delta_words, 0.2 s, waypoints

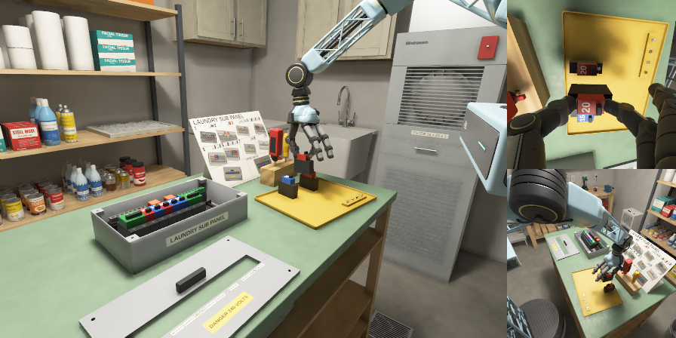R 192 270 1037, 10 99 -12, 64 -15 -75, 39, tips 0 -36 176, 30 95 176, 0 27 176, -30 97 176. Camera 424, 0 31 95, 100 -1 0

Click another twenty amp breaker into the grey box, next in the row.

R left 39 up 17 near 25 ccw 1 tipleft 1 close 15t500538484i500500500m500455478r500500500
